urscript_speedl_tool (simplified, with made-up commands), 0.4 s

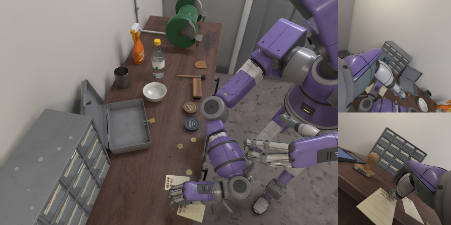R 23 831 287, -64 77 -1, -77 -64 -1, 22, tips 15 27 125, 21 65 126, 4 64 125, -12 65 122. L 217 428 304, -53 44 73, 80 -2 60, 96, tips 15 12 123, 21 -106 124, 4 -106 125, -13 -107 122. Camera 858, 0 77 64, 100 0 0

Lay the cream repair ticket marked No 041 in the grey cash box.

right: speedl(in_tool([0.028, -0.049, -0.076, -0.16, 0.13, -0.11]), a=5)
right: rq_move(195)
right: set_thumb([0.002, 0.011, -0.002])
right: set_index([0.000, 0.000, 0.000])
right: set_middle([0.000, 0.000, 0.000])
right: set_ring([0.000, 0.000, 0.000])
left: speedl(in_tool([0.000, 0.000, 0.000, 0.00, 0.00, 0.00]), a=5)
left: rq_move(0)
left: set_thumb([0.000, 0.000, 0.000])
left: set_index([0.000, 0.000, 0.000])
left: set_middle([0.000, 0.000, 0.000])
left: set_ring([0.000, 0.000, 0.000])
